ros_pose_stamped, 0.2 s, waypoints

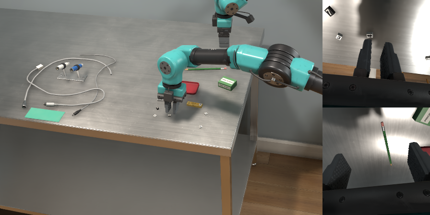R 657 -290 998, 0 0 -100, 0 100 0, 94. L 833 32 894, 6 13 -99, -98 18 -4, 18. Camera 504 1514 2192, 18 -74 -65, -98 -16 -10
right_pose: {position: {x: 0.6572, y: -0.2896, z: 0.9980}, orientation: {x: 0.000, y: 1.000, z: 0.000, w: 0.000}}
right_gripper: {position: 0.0940}
left_pose: {position: {x: 0.8330, y: 0.0317, z: 0.8936}, orientation: {x: -0.638, y: 0.766, z: 0.031, w: 0.067}}
left_gripper: {position: 0.0180}

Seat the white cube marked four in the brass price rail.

left_pose: {position: {x: 0.8430, y: 0.0398, z: 0.8846}, orientation: {x: -0.712, y: 0.698, z: 0.039, w: 0.070}}
